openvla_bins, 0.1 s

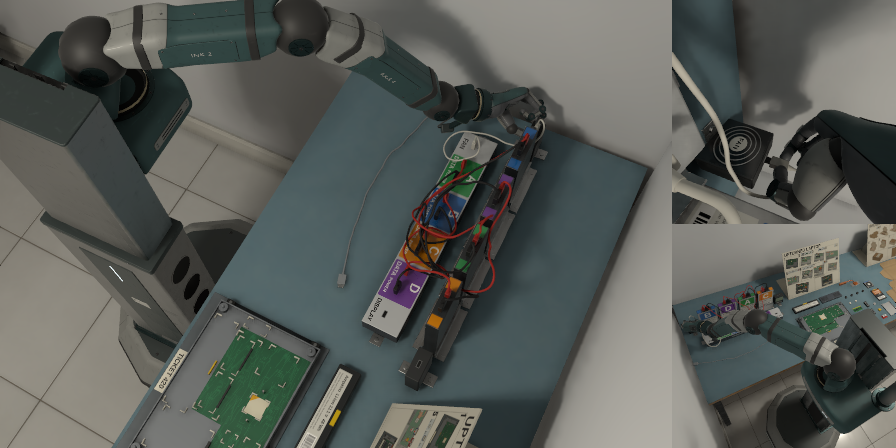R 419 -193 1568, 76 63 17, 59 -77 26, 1, tips 18 35 106, 19 57 108, 7 45 65. Base. Camera 1431, -7 -44 -89

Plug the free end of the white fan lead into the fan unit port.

128 127 126 127 130 128 0 128 128 128 128 128 128 128 128 128 128 128 128
